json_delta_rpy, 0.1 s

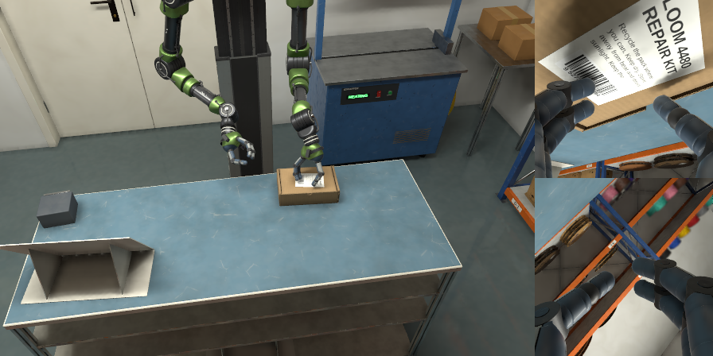R 429 -48 985, 89 44 -9, -29 72 63, 16, tips 0 -17 146, 12 16 147, -12 16 147. L 488 177 891, 34 -25 -91, 69 72 6, 52, tips 0 35 145, 12 -33 145, -12 -34 147. Base. Camera 1662 -117 2055, -72 8 -69, 14 99 -3

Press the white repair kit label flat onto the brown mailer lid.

{"left": {"grip": 0.42}}
